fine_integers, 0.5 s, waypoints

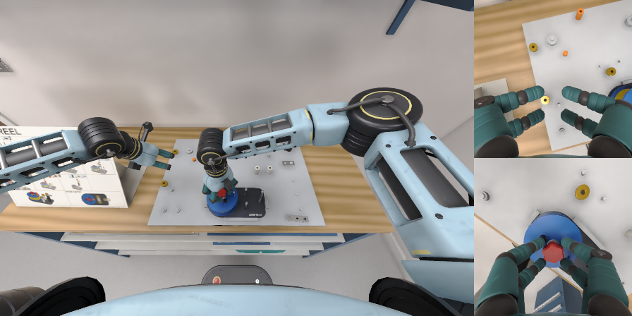R 369 55 98, 0 -1 -100, 69 -73 0, 22, tips 18 -19 131, 19 19 131, -19 19 131, -19 -19 131. L 464 266 145, 41 -11 -90, -25 -97 0, 21, tips 19 18 109, 19 -18 109, -19 -19 109, -19 19 109. Base. Head 0 52. Camera 129 2 584, 62 0 -78, 0 -100 0
36918,5498,9789,29140,11556,-77,2241,1829,-1924,13091,1857,1937,13083,-1857,1923,13063,-1857,-1907,13083,46376,26560,14466,29859,-3861,6721,2053,1853,1824,10886,1857,-1848,10920,-1857,-1898,10892,-1857,1859,10904,0,0,0,14,8989

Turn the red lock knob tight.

36923,5479,9759,16251,26874,-125,1361,1829,-1424,13091,1857,1537,13083,-1857,1523,13063,-1857,-1507,13083,46374,26575,14466,29861,-3861,6722,2058,1853,1826,10881,1857,-1862,10857,-1857,-1903,10883,-1857,1849,10914,-1,15,0,9,8989
